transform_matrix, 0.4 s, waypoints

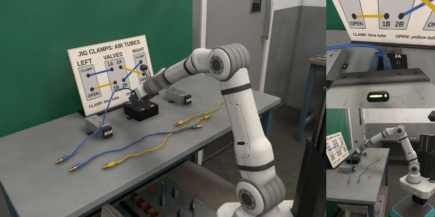R 477 -540 88, 64 -52 -57, -63 -77 0, 13. Base. Camera 348 659 598, -1 -90 -43, -100 2 -3
matrix: 0.439 -0.632 0.639 0.477 -0.361 -0.775 -0.518 -0.540 0.823 -0.003 -0.568 0.088; gripper: 0.013
base: 0.000 0.000 0.000

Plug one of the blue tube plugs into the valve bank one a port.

matrix: 0.438 -0.632 0.639 0.477 -0.363 -0.775 -0.518 -0.540 0.823 -0.005 -0.569 0.076; gripper: 0.000
